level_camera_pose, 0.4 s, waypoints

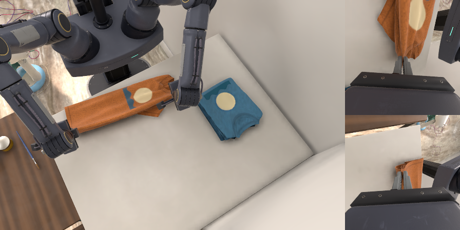R -377 990 313, -18 87 45, -33 -49 81, 5. L 27 989 480, -18 87 45, -34 -48 81, 4. Base. Camera 1880, 2 93 37, 100 -2 0
R406747328482587545467451581005 L507747370482587545466452581004 B500500500

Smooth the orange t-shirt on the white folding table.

R408750324480585549468448579007 L509750365480585549467447578000
